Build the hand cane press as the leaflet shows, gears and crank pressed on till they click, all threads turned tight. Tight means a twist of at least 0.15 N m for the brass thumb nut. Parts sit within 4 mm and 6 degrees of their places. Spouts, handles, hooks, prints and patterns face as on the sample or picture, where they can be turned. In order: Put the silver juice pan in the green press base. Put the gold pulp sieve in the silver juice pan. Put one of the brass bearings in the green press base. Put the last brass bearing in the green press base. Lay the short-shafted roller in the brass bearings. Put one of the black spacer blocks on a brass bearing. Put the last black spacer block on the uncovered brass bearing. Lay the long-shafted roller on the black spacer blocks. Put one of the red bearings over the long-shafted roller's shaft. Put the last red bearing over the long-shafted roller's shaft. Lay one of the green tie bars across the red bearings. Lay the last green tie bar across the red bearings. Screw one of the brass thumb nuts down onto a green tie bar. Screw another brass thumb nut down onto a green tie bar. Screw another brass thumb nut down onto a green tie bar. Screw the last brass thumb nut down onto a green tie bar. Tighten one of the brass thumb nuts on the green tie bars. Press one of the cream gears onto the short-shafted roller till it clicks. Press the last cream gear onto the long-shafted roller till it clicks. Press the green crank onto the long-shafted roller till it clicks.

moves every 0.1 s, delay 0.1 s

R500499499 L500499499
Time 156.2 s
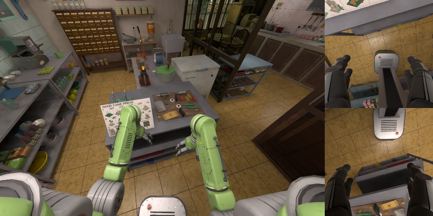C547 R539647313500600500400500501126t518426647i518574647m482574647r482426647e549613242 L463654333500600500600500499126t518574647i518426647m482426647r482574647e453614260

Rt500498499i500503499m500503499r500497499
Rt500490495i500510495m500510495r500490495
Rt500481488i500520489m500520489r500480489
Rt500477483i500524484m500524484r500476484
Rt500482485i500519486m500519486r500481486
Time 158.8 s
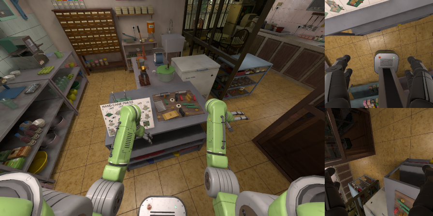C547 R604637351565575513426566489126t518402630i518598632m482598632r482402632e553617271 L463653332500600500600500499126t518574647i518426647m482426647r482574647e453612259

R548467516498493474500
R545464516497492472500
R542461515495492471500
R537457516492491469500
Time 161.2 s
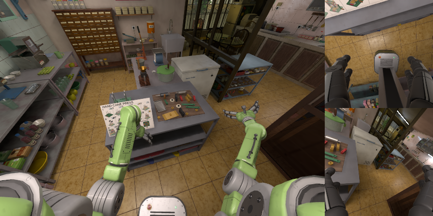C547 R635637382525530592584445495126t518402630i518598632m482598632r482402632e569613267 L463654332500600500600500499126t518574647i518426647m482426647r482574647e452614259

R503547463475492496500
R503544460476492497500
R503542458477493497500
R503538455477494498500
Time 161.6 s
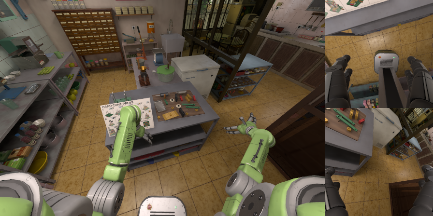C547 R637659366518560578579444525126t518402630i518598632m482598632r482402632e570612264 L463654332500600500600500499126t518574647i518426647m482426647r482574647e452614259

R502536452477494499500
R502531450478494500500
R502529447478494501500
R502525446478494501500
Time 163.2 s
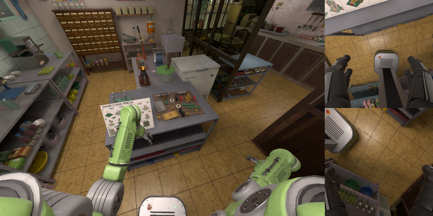C547 R638690295500600500565500576126t518402630i518598632m482598632r482402632e573611257 L463654333500600500600500499126t518574647i518426647m482426647r482574647e452613260

hold
hold
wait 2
R499498499
hold
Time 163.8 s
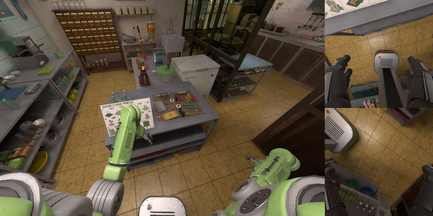C547 R638690295500600500566500575126t518402630i518598632m482598632r482402632e573611257 L463654333500600500600500499126t518574647i518426647m482426647r482574647e452613260

hold
hold
B503500505
B510501519
B519502537
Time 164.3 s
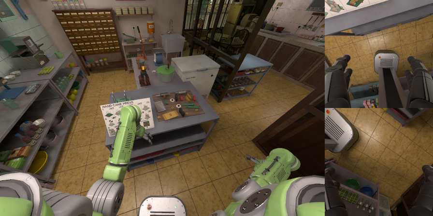C547 R638689296500600500566500575126t518402630i518598632m482598632r482402632e573611258 L463654333500600500600500499126t518574647i518426647m482426647r482574647e452613260

R498500502 B526502551
B528503555
B526503550
B519502537
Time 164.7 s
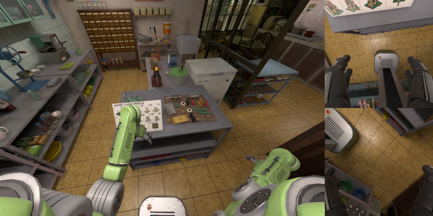C547 R638690296500600500566500575126t518402630i518598632m482598632r482402632e572611258 L463654333500600500600500499126t518574647i518426647m482426647r482574647e452613260

B510500519
B506500513
B510498523
B519497541
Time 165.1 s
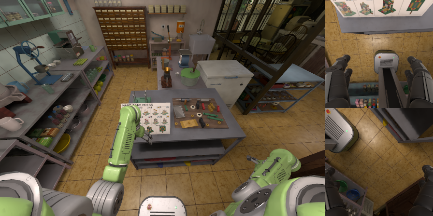C547 R638689294500600500566500575126t518402630i518598632m482598632r482402632e573610255 L463654331500600500600500499126t518574647i518426647m482426647r482574647e453613257

B527497554
B530497556
B526497549
B518498534
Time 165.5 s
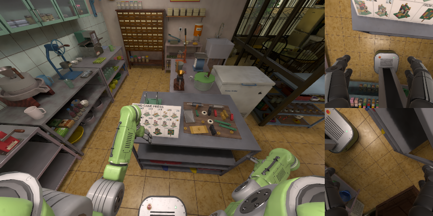C546 R638689297500600501566500575126t518402630i518598632m482598632r482402632e572611264 L463653334500600500600500499126t518574647i518426647m482426647r482574647e451613264

B508499517
B505498513
B511495526
B521492545
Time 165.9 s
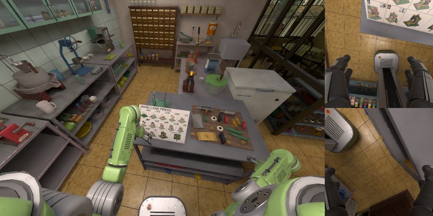C547 R638689294500600500566500575126t518402630i518598632m482598632r482402632e573610255 L463654331500600500600500499126t518574647i518426647m482426647r482574647e453613257

B527490555
B528491555
B524492545
B515495529
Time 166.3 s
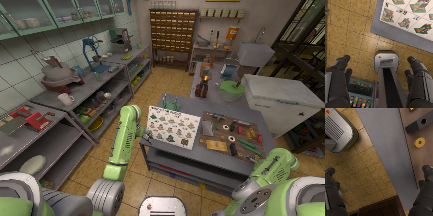C547 R638690296500600500566500575126t518402630i518598632m482598632r482402632e572611258 L463654333500600500600500499126t518574647i518426647m482426647r482574647e452613261

B506497514
B505497516
B512492531
B520487548
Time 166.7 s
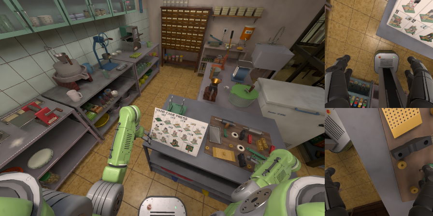C547 R638689294500600500566500575126t518402630i518598632m482598632r482402632e573611256 L463654331500600500600500499126t518574647i518426647m482426647r482574647e452613258

B525485556
B525486554
B520488542
B511493524
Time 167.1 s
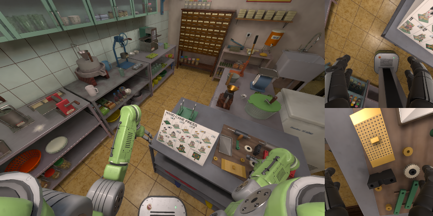C547 R637690296500600500566500575126t518402630i518598632m482598632r482402632e572611257 L463654333500600500600500499126t518574647i518426647m482426647r482574647e451613260

B505497513
B505494519
B511488535
B518482550
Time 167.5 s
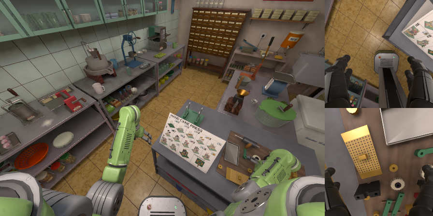C547 R638689295500600500566500575126t518402630i518598632m482598632r482402632e573611257 L463653332500600500600500499126t518574647i518426647m482426647r482574647e453613259

B522480556
B520480552
B515485538
B508493520
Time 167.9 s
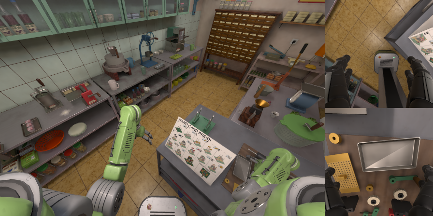C547 R637690295500600500566501575126t518402630i518598632m482598632r482402632e572611257 L463654333500600500600500499126t518574647i518426647m482426647r482574647e451613259

hold
hold
hold
hold
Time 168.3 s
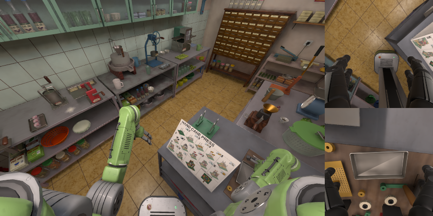C547 R638689295500600500566500575126t518402630i518598632m482598632r482402632e572611257 L463654332500600500600500499126t518574647i518426647m482426647r482574647e452613258

hold
hold
hold
hold
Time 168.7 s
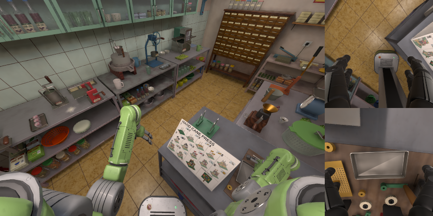C547 R638690295500600500566500575126t518402630i518598632m482598632r482402632e572611257 L463654333500600500600500499126t518574647i518426647m482426647r482574647e452613259

hold
R498498498
hold
hold
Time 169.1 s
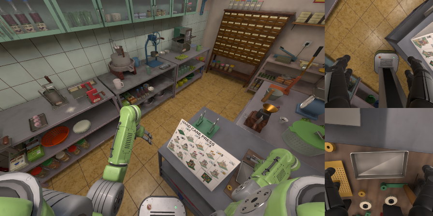C547 R638689295500600500566500575126t518402630i518598632m482598632r482402632e573611258 L463654333500600500600500499126t518574647i518426647m482426647r482574647e453613260

hold
hold
hold
hold
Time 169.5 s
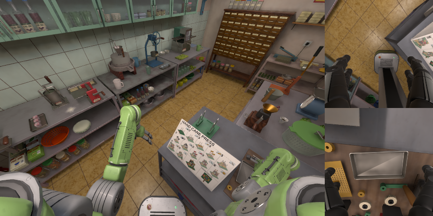C547 R638690295500600500566500575126t518402630i518598632m482598632r482402632e573611257 L463654333500600500600500499126t518574647i518426647m482426647r482574647e452613259

hold
hold
hold
R499503500
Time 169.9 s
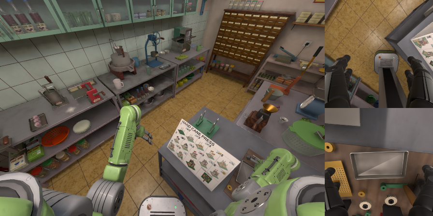C547 R638690295500600500566500575126t518402630i518598632m482598632r482402632e573611258 L463654333500600500600500499126t518574647i518426647m482426647r482574647e452613260

R499508500
R498515500
R498520501
R499521501
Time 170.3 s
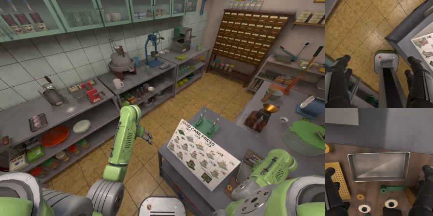C547 R638693296500600500566500575126t518402630i518598632m482598632r482402632e573612258 L463654333500600500600500499126t518574647i518426647m482426647r482574647e452613259

R499519500
R499514500
R499509499
R500504499
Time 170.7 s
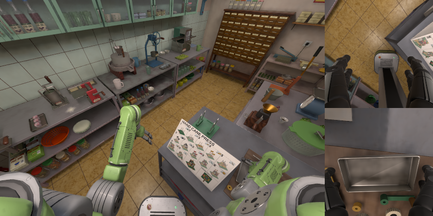C547 R637702296500600500566500575126t518402630i518598632m482598632r482402632e575615259 L463654333500600500600500499126t518574647i518426647m482426647r482574647e452613259

hold
R499499499500499500500
hold
hold
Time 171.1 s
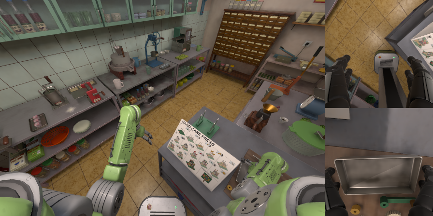C547 R638703296500600500565500576126t518402630i518598632m482598632r482402632e575616259 L463654333500600500600500499126t518574647i518426647m482426647r482574647e452613260

Rt500504503i500497502m500497502r500503502
Rt500510508i500491506m500491506r500509506
Rt500506505i500496503m500496503r500504503
Rt500503502i500494504m500494504r500506504
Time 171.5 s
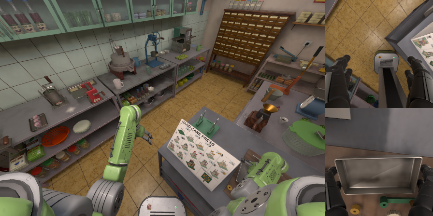C547 R638703296500600500565500576126t518407634i518594634m482594634r482406634e575616259 L463654333500600500600500499126t518574647i518426647m482426647r482574647e452613260

Rt500507503i500486507m500486507r500514507
Rt500514506i500476510m500476510r500523510
Ri500478510r500523510
R499496499t500513506m500480509
R499491499i500480509
R499482502
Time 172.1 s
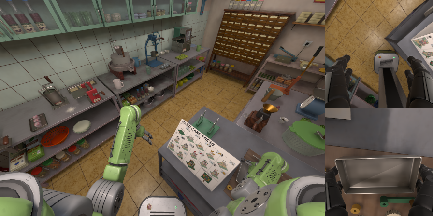C547 R638703296500600500565501576126t518411636i518590636m482589636r482409636e575615259 L463654333500600500600500499126t518574647i518426647m482426647r482574647e452613260

R499476508
R497477523501501500500
R495479537500502500500
R495474545500503500500e509494521 Le500499500
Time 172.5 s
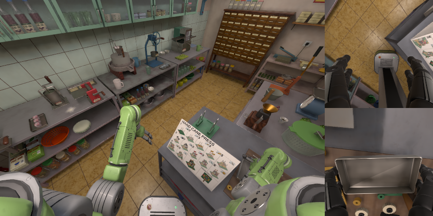C547 R637695301500600500565500576126t518411636i518590636m482589636r482409636e575612260 L463654333500600500600500499126t518574647i518426647m482426647r482574647e452613260

R495466548500503500500e509490523
R494461546500503500500e509489524 Le500498500
R494458544501503500500e509485525
R494459543501503500500 L499500498
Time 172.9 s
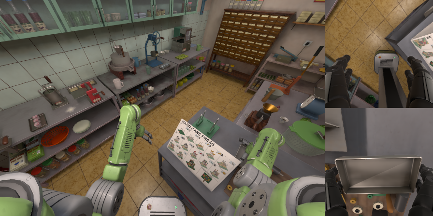C547 R635681321500600499569500573126t518411636i518590636m482590636r482409636e578607270 L463653333500600500600500499126t518574647i518426647m482426647r482574647e452612259

R495460543501503500500
R495465542500503501500
R495471540500503501500
R496480535
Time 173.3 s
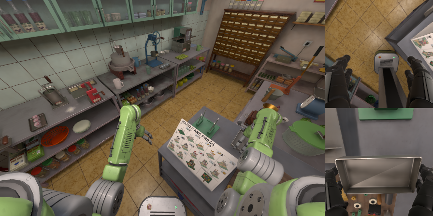C547 R633666338500600500572500570126t518411636i518590636m482590636r482409636e583598282 L463653333500600500600500499126t518574647i518426647m482426647r482574647e452612259

R496488528
R497493518501500499500
R497496510
R498497504
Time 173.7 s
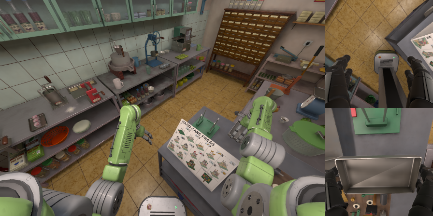C547 R632659352500600499573501568126t518411636i518590636m482590636r482409636e585591291 L463653332500600500600500499126t518574647i518426647m482426647r482574647e452612258

hold
R499499499
hold
B501500500
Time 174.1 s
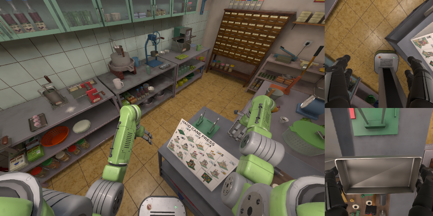C547 R632659354500600500573500568126t518411636i518590636m482590636r482409636e585591292 L463653332500600500600500499126t518574647i518426647m482426647r482574647e452612259

B506505500
Rt500514507i500481509m500481509 B514515500
B524526500
B533535500
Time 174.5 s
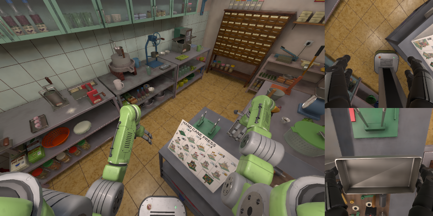C546 R630659355499600500573500568126t518411636i518590636m482590636r482410636e584591293 L462653333499600500600501499126t518574647i518426647m482426647r482574647e451612260

B539541501
B542543501
B541543501
B538539500
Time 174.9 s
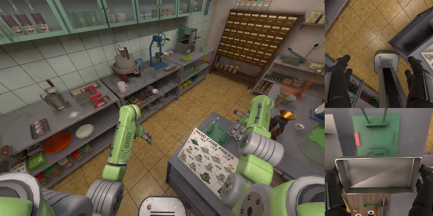C547 R631659354500600500573500568126t518411636i518590636m482590636r482410636e588591289 L463654332500600500600500499126t518574647i518426647m482426647r482574647e456612256

B532533500
B524524500
B514514500
hold
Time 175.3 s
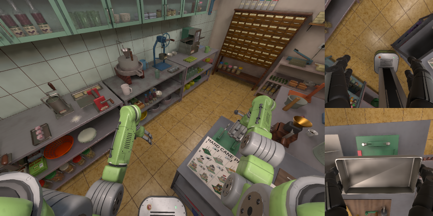C547 R632659353501600500573500568126t518411636i518590636m482590636r482410636e588591289 L464653331500600500600500499126t518574647i518426647m482426647r482574647e454612256

hold
hold
hold
hold
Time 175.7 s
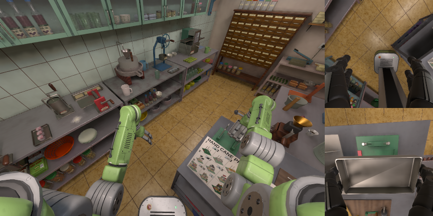C547 R631659354500600500573500568126t518411636i518590636m482590636r482410636e584591293 L463653332500600500600500499126t518574647i518426647m482426647r482574647e451612259

hold
hold
hold
hold
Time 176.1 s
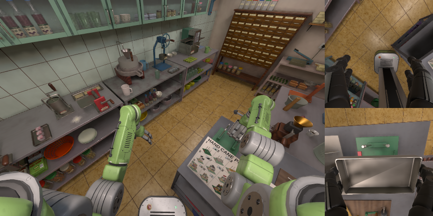C547 R632659354500600500573500568126t518411636i518590636m482590636r482410636e586591292 L463653332500600500600500499126t518574647i518426647m482426647r482574647e453612258

hold
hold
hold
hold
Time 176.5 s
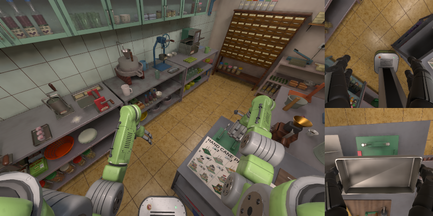C547 R632659354500600500573500568126t518411636i518590636m482590636r482410636e585591292 L463653332500600500600500499126t518574647i518426647m482426647r482574647e452612259

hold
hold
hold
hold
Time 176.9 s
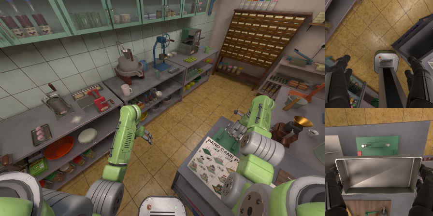C547 R632659354500600500573500568126t518411636i518590636m482590636r482410636e585591292 L463653332500600500600500499126t518574647i518426647m482426647r482574647e452612259

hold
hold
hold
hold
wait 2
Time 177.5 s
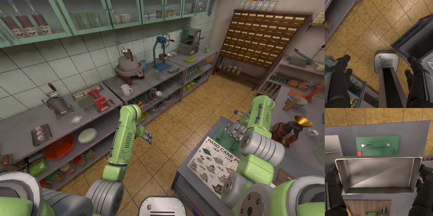C547 R632659354500600500573500568126t518411636i518590636m482590636r482410636e585591292 L463653332500600500600500499126t518574647i518426647m482426647r482574647e452612259

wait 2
R495500500
R491503501e496506501
R492513501501499501500
R495522500
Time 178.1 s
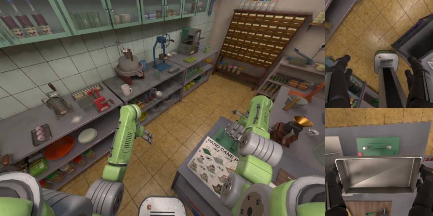C547 R629660355500600500573500568126t518411636i518590636m482590636r482410636e584592292 L463653332500600500600500499126t518574647i518426647m482426647r482574647e452611259

R498527500502500502500
R499531499503500502500
R499531499503500502500
R498530499503500502500
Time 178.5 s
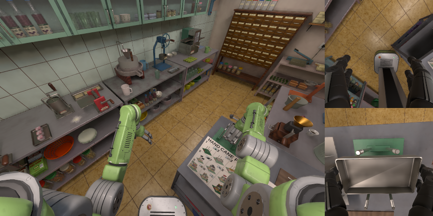C547 R629673355497600503573501569126t518411636i518590636m482590636r482410636e585597292 L463652332500600500600500499126t518574647i518426647m482426647r482574647e452611259

R498529500
R498529499502500501500
R499523500502500501500
R499518499502500501500
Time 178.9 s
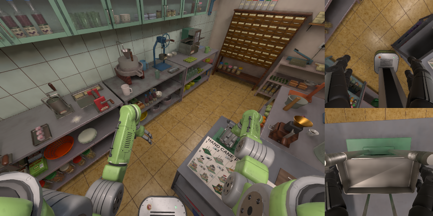C547 R628686355494600505573501569126t518411636i518590636m482590636r482410636e587603293 L463653332500600500600500499126t518574647i518426647m482426647r482574647e452611259

R500512499
R499508498
R500502498
R501501497
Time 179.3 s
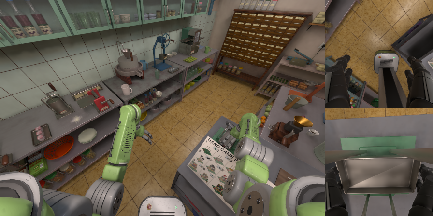C547 R629692356493600507573500569126t518411636i518590636m482590636r482410636e588605293 L463652332500600500600500499126t518574647i518426647m482426647r482574647e452611259

R501500497499500499500
R500500497498500497500
R499501498496500496500
R498502499495500495500
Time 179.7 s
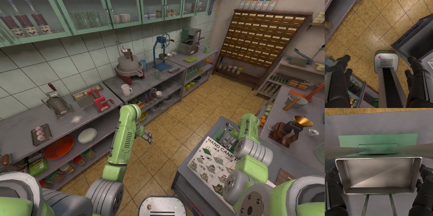C547 R629693355496600504573500569126t518411636i518590636m482590636r482410636e587605293 L463652332500600500600500499126t518574647i518426647m482426647r482574647e452611259

R498504501497500495500
R499507501501500495500
R500507501
R498506499502500498500i500482509r500522510
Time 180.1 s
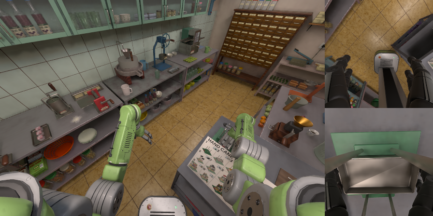C547 R630695355502600501573498569126t518411636i518590636m482590636r482410636e586606295 L463653332500600500600500499126t518574647i518426647m482426647r482574647e452611259

R498503499
R497504498
R498502498
R497503497
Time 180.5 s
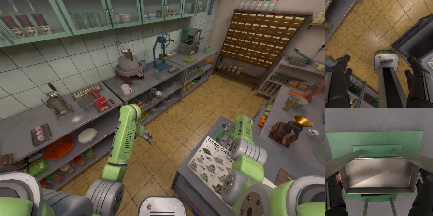C547 R629698355504600503573495569126t518411636i518590636m482590636r482410636e585608294 L463652332500600500600500499126t518574647i518426647m482426647r482574647e452611259

R498503498499500501500
R499503499498500502500
R500503500498500502500
R500503500498500502500
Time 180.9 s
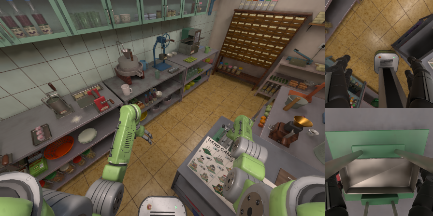C547 R629700355502600501573498569126t518411636i518591636m482590636r482410636e586608296 L463653332500600500600500499126t518574647i518426647m482426647r482574647e452611259

hold
hold
Re495513494
hold
